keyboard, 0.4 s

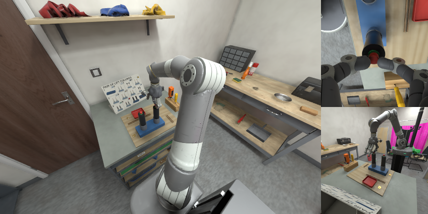R -36 557 630, 0 100 0, -41 0 91, 11, tips 0 -19 159, 30 107 170, 0 15 161, -30 107 170. Camera 1658, 0 68 74, 100 0 0

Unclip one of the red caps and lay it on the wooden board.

> r6 x11 index 0 -8 4 ring 0 -8 4
